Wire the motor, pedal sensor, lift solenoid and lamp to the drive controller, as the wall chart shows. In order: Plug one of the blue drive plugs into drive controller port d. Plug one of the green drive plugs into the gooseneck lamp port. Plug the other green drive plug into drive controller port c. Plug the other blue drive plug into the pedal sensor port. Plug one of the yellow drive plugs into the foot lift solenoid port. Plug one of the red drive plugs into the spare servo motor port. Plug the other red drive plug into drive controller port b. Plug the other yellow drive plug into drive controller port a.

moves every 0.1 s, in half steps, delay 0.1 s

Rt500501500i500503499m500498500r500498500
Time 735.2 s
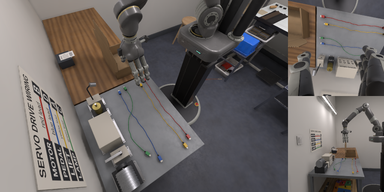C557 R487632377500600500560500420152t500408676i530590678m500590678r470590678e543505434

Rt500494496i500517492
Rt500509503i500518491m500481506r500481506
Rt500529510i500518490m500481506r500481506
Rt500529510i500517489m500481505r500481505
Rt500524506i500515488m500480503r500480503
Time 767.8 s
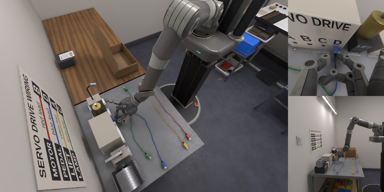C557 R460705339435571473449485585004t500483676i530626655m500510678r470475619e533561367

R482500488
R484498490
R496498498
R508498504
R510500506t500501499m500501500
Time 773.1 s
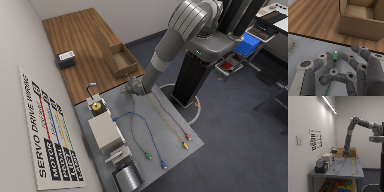C557 R470703399453571553574500567028t500473676i530554678m500525679r470475619e537562363

R500512500500510500500
R498524498500516502500
R496530498500510502500
R498528500500504500500
R500520500
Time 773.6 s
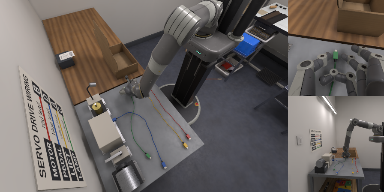C557 R470708399457570556579500561028t500473676i530554678m500525679r470475619e534566364

R502512500
hold
hold
R500500500
hold
hold
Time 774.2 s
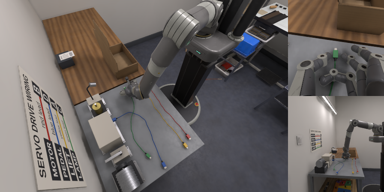C557 R470711399457570556579500561028t500473676i530554678m500525679r470475619e534569363

hold
Rt500510500m500485496
Rm500483495
Rm500484495
Rt500507500m500484494
Rt500510499m500484493
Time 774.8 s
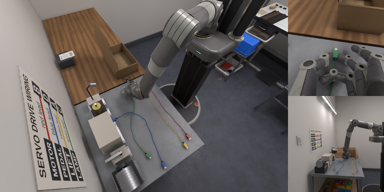C557 R470711399457570556579500561012t500479677i530554678m500515676r470475619e534569363

Rt500515497
Rt500519494m500485493
Rt500521491
Rt500522489
hold
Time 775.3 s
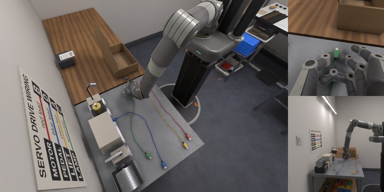C557 R470711399457570556579500561011t500483677i530554678m500517677r470475619e534569363

hold
hold
R502484496500496500500
R504466492500492500500
R504458490500482498500
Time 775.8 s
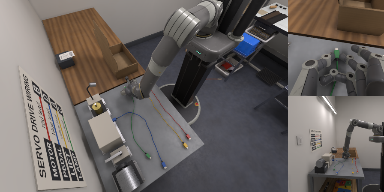C557 R471708399456571555578500563011t500486675i530554678m500520677r470475619e534568363

R502460490502472498500
R496464486504466498500
R492468482504464498500
R486474482504464498500
R480478480504464498500
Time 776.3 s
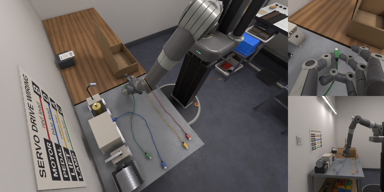C557 R469698394443571542557497582011t500486675i530554678m500520677r470475619e545558360

R476486478504466498500
R474490478504466500500
R472494480504464500500
R472498478504464500500
R470502478504464500500
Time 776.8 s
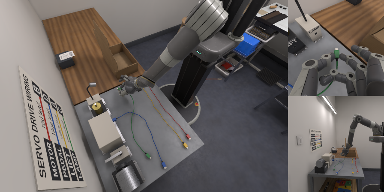C557 R462695388433570524526492596011t500486675i530554678m500520677r470475619e550557358

R468504480502462500500
R466504482502462500500
R464504484502464500500
R464506484502464500500
R464508486502464500500
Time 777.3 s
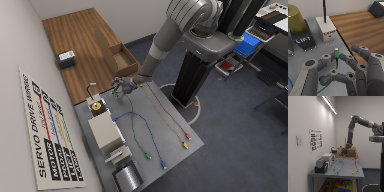C557 R453696382428570503493488599011t500486675i530554678m500520677r470475619e535555368

R464510490502462500500
R462514492502464502500
R458518496502470502500
R456520496502478500500
R462518498500488500500
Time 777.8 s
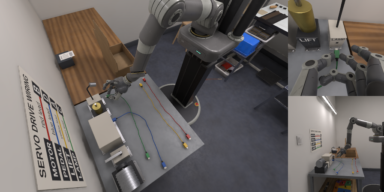C557 R443700379430569483463485592011t500486675i530554678m500520677r470475619e521558379

R474514500
R486506498
hold
hold
hold
hold
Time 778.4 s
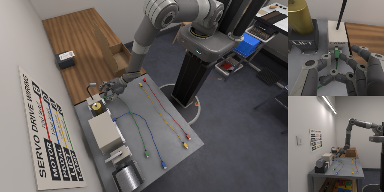C557 R438703379431569481460485591011t500486675i530554678m500520677r470475619e516561382

R496500500500498500500
R492500500
R492500500500496502500e500504498
R494500498
R494498496
R492498496
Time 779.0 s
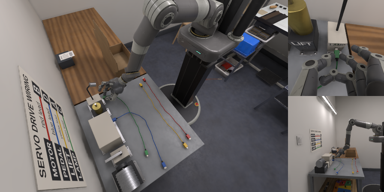C557 R436703379430569479458485590011t500486675i530554678m500520677r470475619e516562383

R492500496
R490500494
R488500492
R486500492
hold
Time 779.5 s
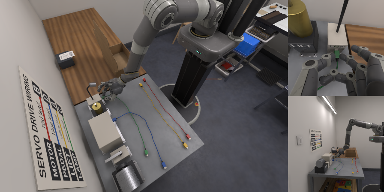C557 R435703378431569480459485590011t500487674i530554678m500521677r470475619e516562383

hold
R494500496
R498500498
R498500498
hold
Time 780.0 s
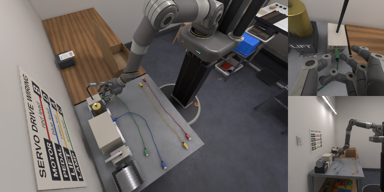C557 R435703378431569480459485590011t500487674i530554678m500521678r470475619e515562383

hold
Rt500485500m500503500
Rt500486499m500505500
Rt500487497m500507500
Rt500490500m500504501
Rt500497502m500500501
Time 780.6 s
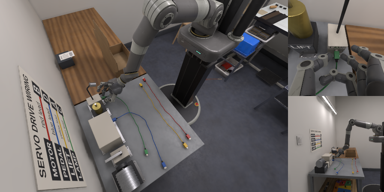C557 R434703377430569479458485590026t500476673i530554678m500525677r470475619e515563383

Rt500500503m500498500
Rm500498500
hold
hold
hold
R506504508500494498500
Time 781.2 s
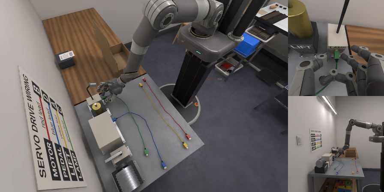C557 R434703378430569479458485590028t500473675i530554678m500525678r470475619e515563383

R512506516500488498500
R514508520500486498500
R514508518500488498500
R508506510500492498500
hold
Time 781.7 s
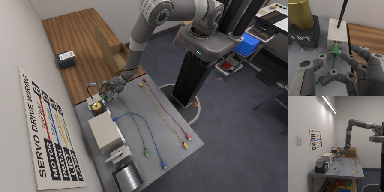C557 R437705381433570474450485585028t500473675i530554678m500525678r470475619e511562388

hold
hold
Rt500510501m500491501
hold
Rm500490500
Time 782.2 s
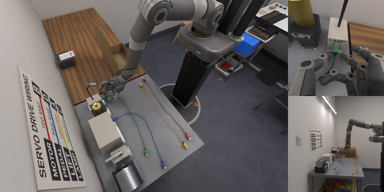C557 R438705381434570473449485585020t500477676i530554678m500521679r470475619e511562389

Rm500492499
hold
hold
hold
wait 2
R496498498
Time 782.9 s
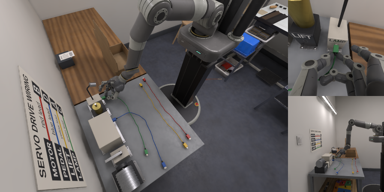C557 R438705381434570473449485585005t500483676i530554678m500511678r470475619e511562389

R492498496
R488496494t500501499
R486496490m500499500
R482496488t500502499
R478496488
